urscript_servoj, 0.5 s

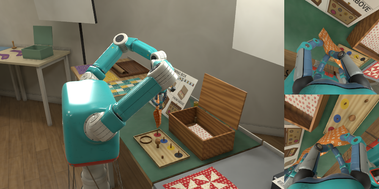R joints 131 37 -94 97 -52 76 87, 384 -13 204, 1 0 -100, -99 14 -1, 0, tips 0 -3 121, 37 0 123, 0 10 120, -76 0 122. L joints 129 53 -102 101 -54 78 56, 433 130 204, 0 0 -100, 99 -14 0, 0, tips 0 -2 121, 37 0 123, 0 -15 121, -75 0 122. Torso joints 329. Base. Camera -36 -1225 825, 24 88 -40, 96 -28 -3
servoj([2.2777, 0.6381, -1.6482, 1.6955, -0.9117, 1.3351, 1.5121]) # right
rq_move(255) # right
set_thumb([0.000, -0.003, 0.121]) # right
set_index([0.037, 0.000, 0.123]) # right
set_middle([0.000, 0.010, 0.120]) # right
set_ring([-0.076, 0.000, 0.122]) # right
servoj([2.2445, 0.9207, -1.7789, 1.7606, -0.9469, 1.3626, 0.9736]) # left
rq_move(255) # left
set_thumb([0.000, -0.002, 0.121]) # left
set_index([0.037, 0.000, 0.123]) # left
set_middle([0.000, -0.015, 0.121]) # left
set_ring([-0.075, 0.000, 0.122]) # left
set_torso([0.329])
set_base([0.000, 0.000, 0.0000])

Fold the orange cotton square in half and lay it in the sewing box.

servoj([2.2743, 0.6347, -1.6492, 1.6878, -0.9119, 1.3369, 1.5069]) # right
set_thumb([0.000, 0.005, 0.115]) # right
set_index([0.037, 0.000, 0.124]) # right
set_middle([0.000, -0.004, 0.112]) # right
servoj([2.2405, 0.9186, -1.7798, 1.7538, -0.9472, 1.3634, 0.9681]) # left
set_thumb([0.000, -0.012, 0.114]) # left
set_index([0.037, 0.000, 0.124]) # left
set_middle([0.000, -0.001, 0.113]) # left
set_base([-0.005, 0.001, -0.0210])
